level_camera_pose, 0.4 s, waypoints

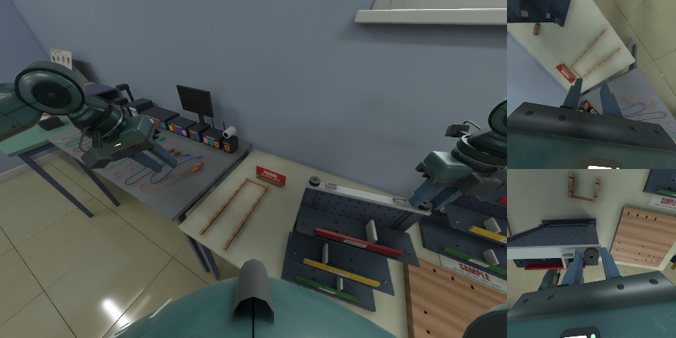R 382 306 231, 0 100 2, 99 0 -12, 33. L -214 266 311, 34 91 25, -94 35 -1, 34. Base. Head 0 42. Camera 639, 0 67 74, 100 0 0
R596577308500600502599500488033 L446567328534591525406535499034 B500500500 E500500

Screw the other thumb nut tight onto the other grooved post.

R596577308501600502570498572033
